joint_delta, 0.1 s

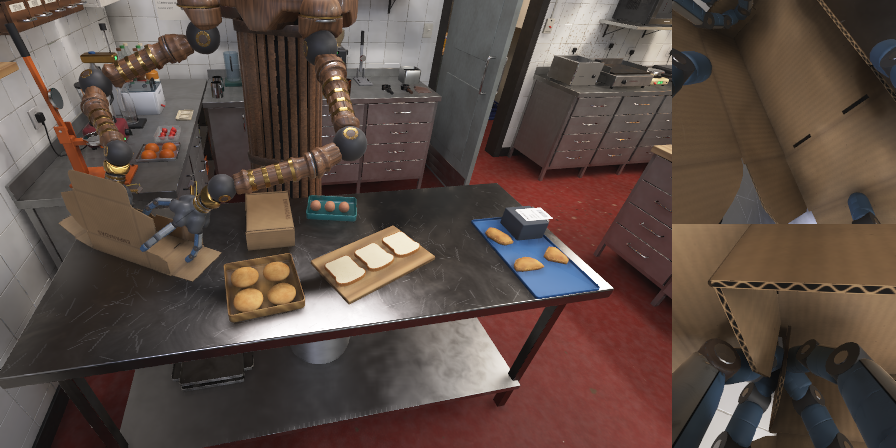R joints 59 71 -111 105 40 -71 22, 712 -335 921, 39 -16 -91, 74 63 21, 1, tips 0 -11 178, 10 2 177, -2 9 176, -11 -3 178. L joints 37 64 -101 90 90 -37 39, 715 -80 976, 15 -73 -66, -98 -2 -20, 179, tips 0 101 180, 89 0 181, -1 -98 181, -108 1 178. Torso joints 476. Base. Camera 1481 673 1723, -78 -19 -59, -26 96 4

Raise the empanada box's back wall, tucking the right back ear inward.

R497498499493507504495499t500522485i471493478m496471479r533508475 L504486509491521500465499t500499501i500500500m500501500r512499504 B500500500
